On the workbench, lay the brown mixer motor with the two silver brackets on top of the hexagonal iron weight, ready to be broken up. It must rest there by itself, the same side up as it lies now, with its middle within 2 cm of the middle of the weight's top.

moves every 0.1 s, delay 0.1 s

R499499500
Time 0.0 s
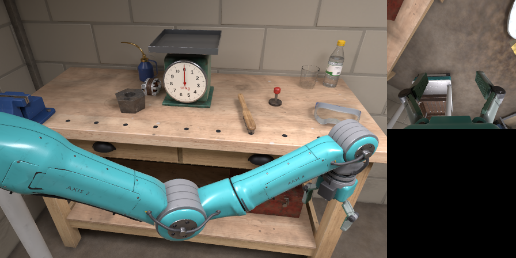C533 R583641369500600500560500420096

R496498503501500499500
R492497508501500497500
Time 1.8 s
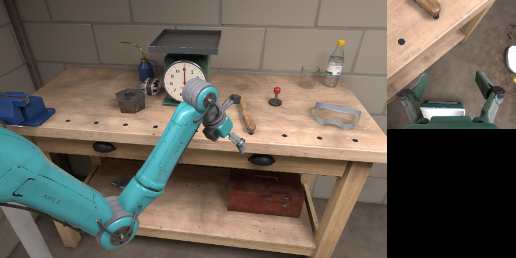C533 R524625426541587527569490429096

R461488535505496497500
R460488535505496498500
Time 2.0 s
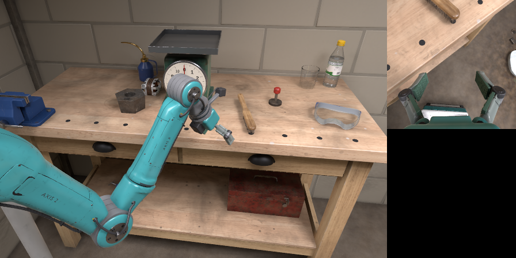C533 R516623434543585532571490430096

R460489534505496498500
R460488534505496498474
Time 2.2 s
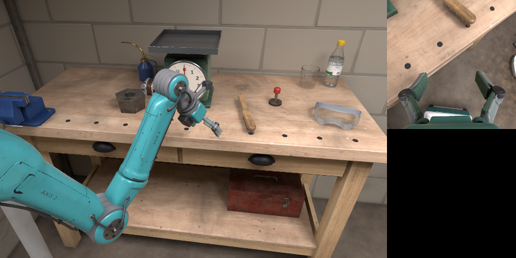C533 R507621441543583536573491432096

R459488534506495499500
R459489533506495499500
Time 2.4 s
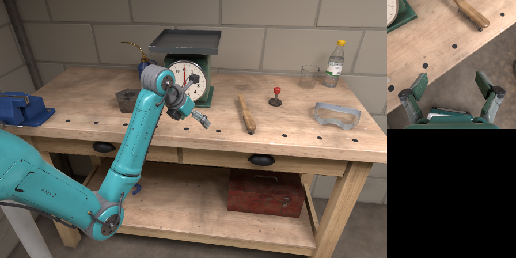C533 R498618449543581540575493434096

R459489533506496499500
R459488533506496500500
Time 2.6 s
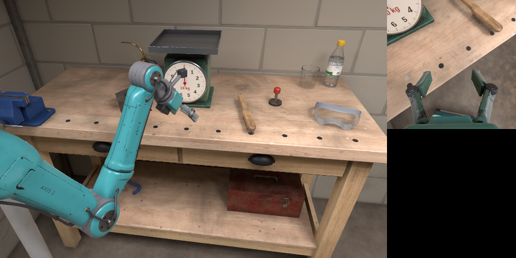C533 R489616457543578545577495436075

R459489532506496501500
R459489533506496501500
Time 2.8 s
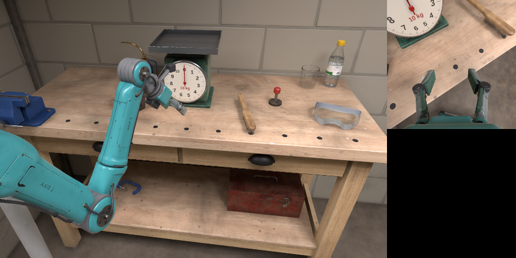C533 R479614464541576549579497438070

R459488534505495501500
R460489534505495501500
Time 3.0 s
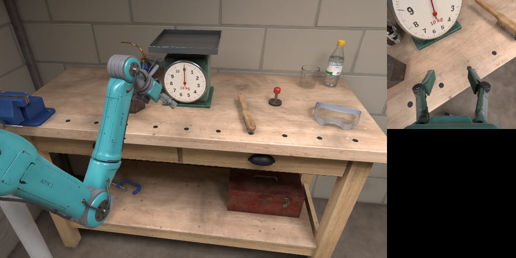C533 R470611472539575554580500440070

R461490535504495502500
R462490537504494502500
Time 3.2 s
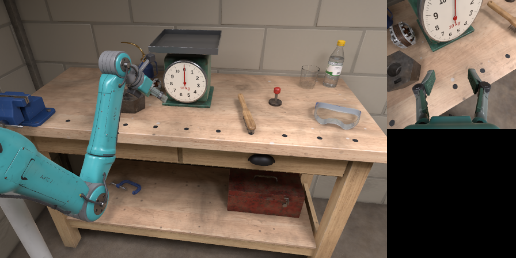C533 R461609479537573557582503443070

R464492539503494502500
R467492541501493501500
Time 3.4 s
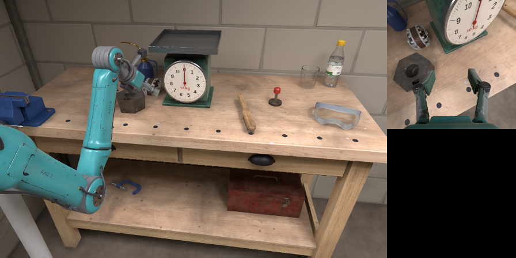C533 R453608488533572560585505447070

R472494544499492500500
R477496546497491500500
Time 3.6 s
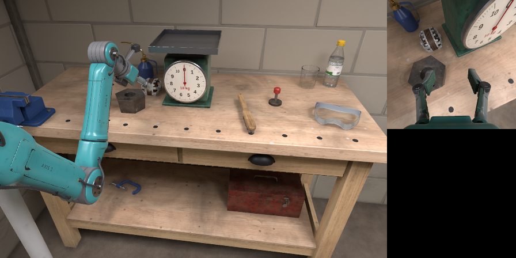C533 R446606498530573562587505452070

R483498548495490498500
R491499549492488496500
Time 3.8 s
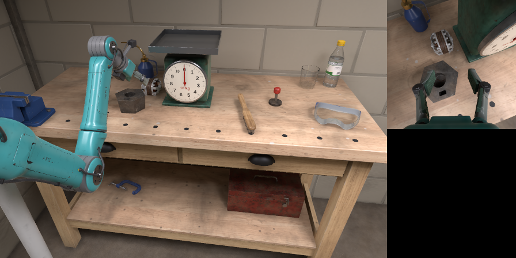C533 R441606508526574561590504457070

R499501547490487496500
R507502542489487496500
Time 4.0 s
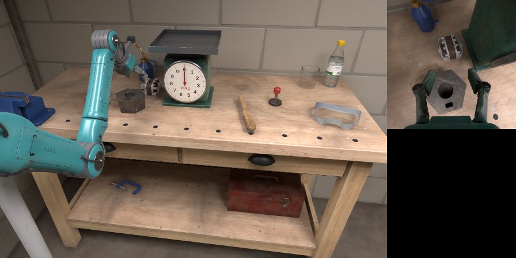C533 R439606520523578558594498466070

R511502532490489496500
R511502523492490496500
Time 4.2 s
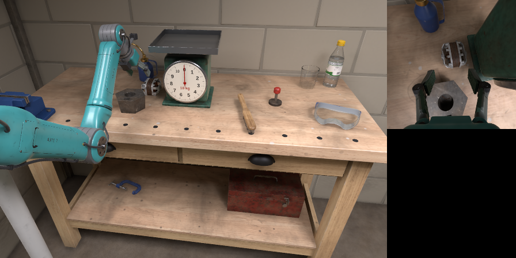C533 R441607529521582553596492475070

R510501515494492497500
R508500508496495498500
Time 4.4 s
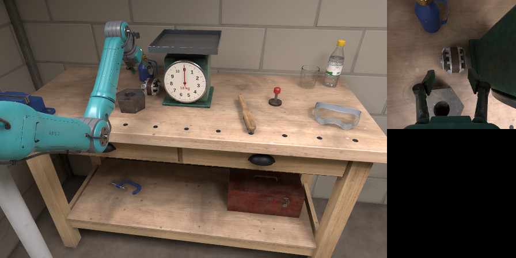C533 R443608534519585550598488482070

R506500503
R503499500500499499500
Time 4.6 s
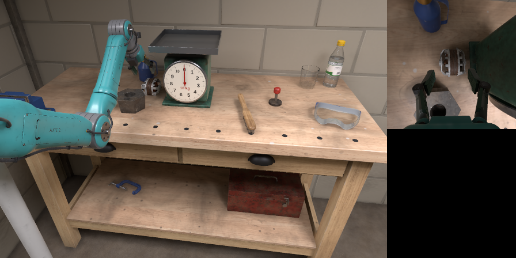C533 R444609535519586548598486486070

hold
R500498499500500500500
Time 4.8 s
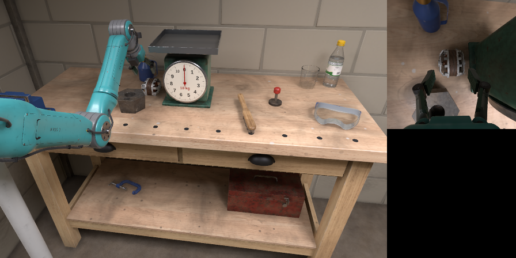C533 R445609535519586548598486486070

hold
hold
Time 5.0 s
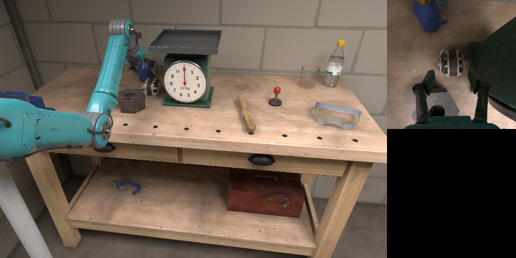C533 R445609536519586548598486486070

hold
R500498498
R500497497
hold
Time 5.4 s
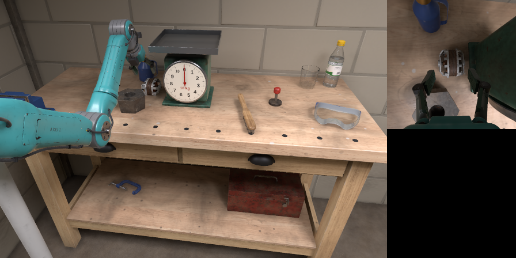C533 R445609535519586548598486486070

hold
hold
R501502501
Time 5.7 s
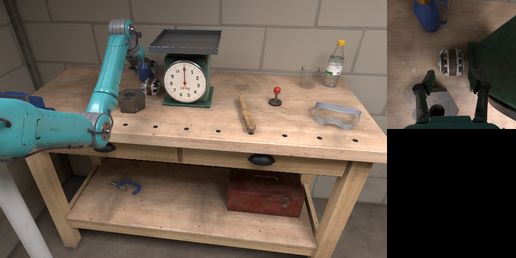C533 R445608535519586548598486486070

R504507504
R506515509
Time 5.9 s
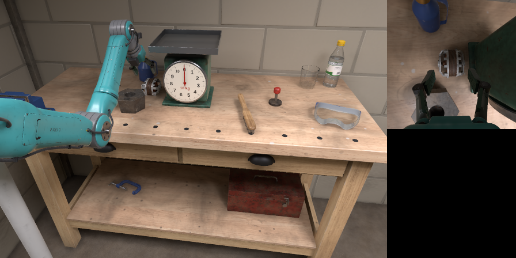C533 R445610536519586548598486486070

R507521513500499500500
R506521512
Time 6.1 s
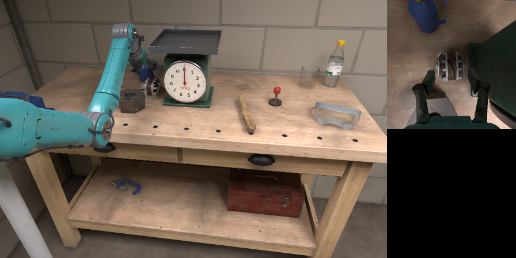C533 R447614539519586547598486486070

R504517509
R502512506
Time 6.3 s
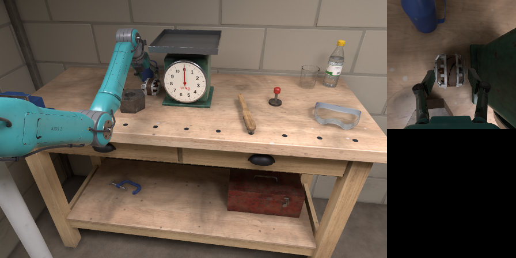C533 R448619542519586547598486487070

R501507503501500500460
R501502501501500500460
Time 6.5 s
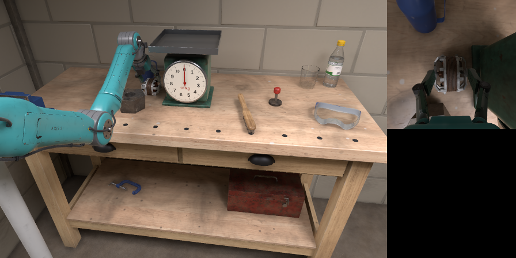C533 R449622543519586548598486487070

R500500500500500500460
hold
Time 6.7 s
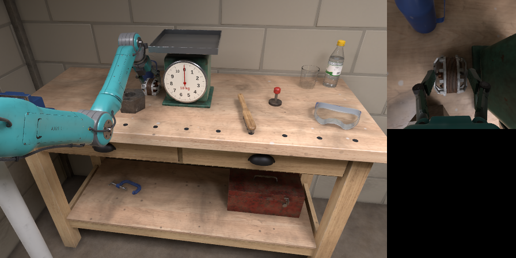C533 R449622543519586548598486487070

R500498499
R500498499501500500460
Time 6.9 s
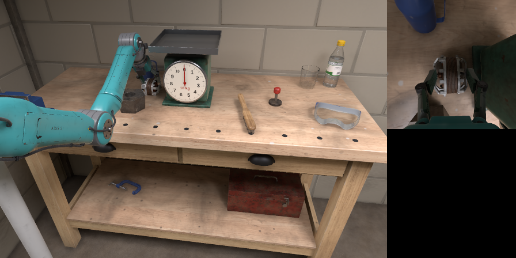C533 R449622543519586548598486487056

R500498499501500500460
R500498499500500500460
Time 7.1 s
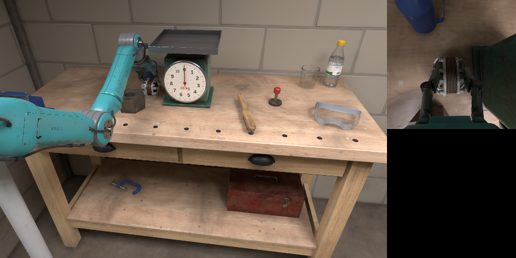C533 R449622543519586548598486487050

R500498499500500500460
hold
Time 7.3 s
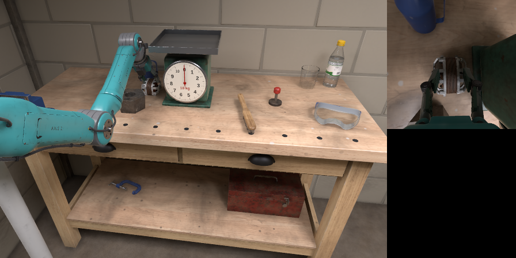C533 R449622544518586548598486487050

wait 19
R499494498
R499488498
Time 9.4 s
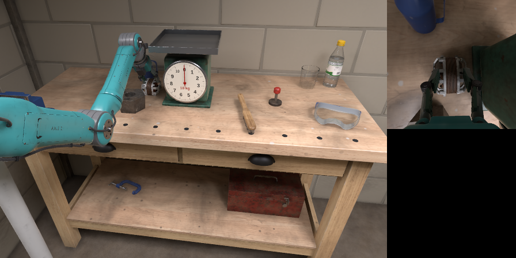C533 R449622543518586548598486487050

R498477497
R497467494501499500500
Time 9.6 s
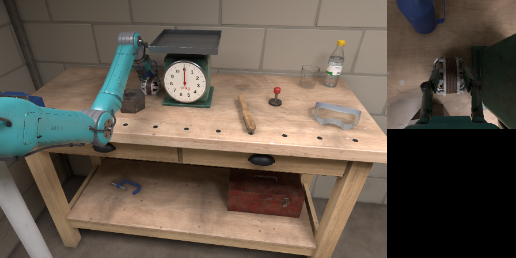C533 R449620543518586548598486487050

R493461486500497500500
R489459478500496500500
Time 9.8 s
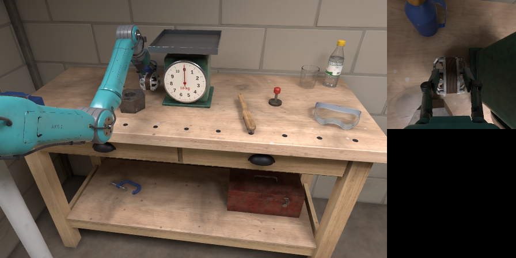C533 R448613542518586548598486488050

R484462469501495500500
R480469461500493500500
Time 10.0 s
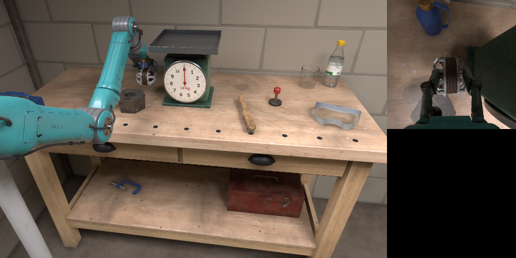C533 R445605536516586549599487491050

R478480456500493500500
R477489455500493500500
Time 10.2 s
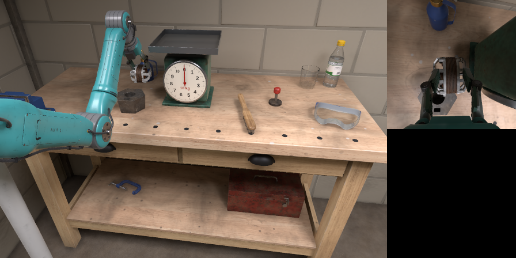C533 R440599527513586550599487497050

R480497461500495500500
R484501469500497500500
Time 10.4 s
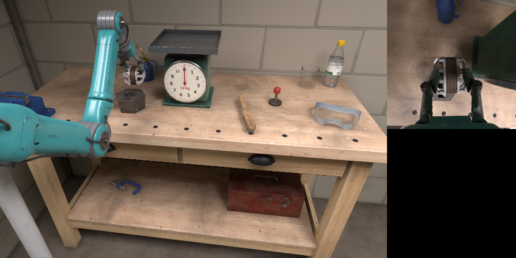C533 R436598518511586550599486502050

R489503478500498500500
R493501486
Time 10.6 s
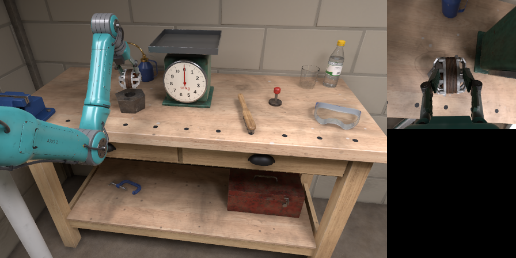C533 R433599512510586550599487503050

R496500492
hold
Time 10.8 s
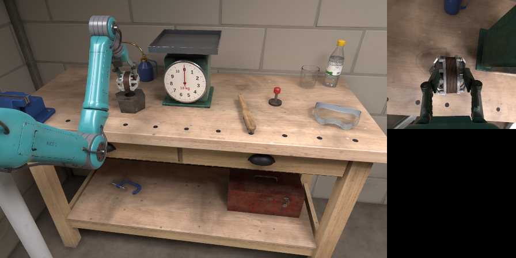C533 R432600510510586550599487504050

hold
R500496498
hold
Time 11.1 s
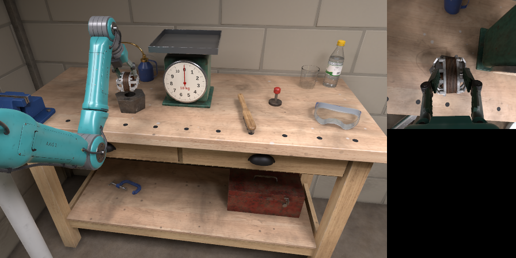C533 R431600510510586550599487504050

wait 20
R499502499
R499507499
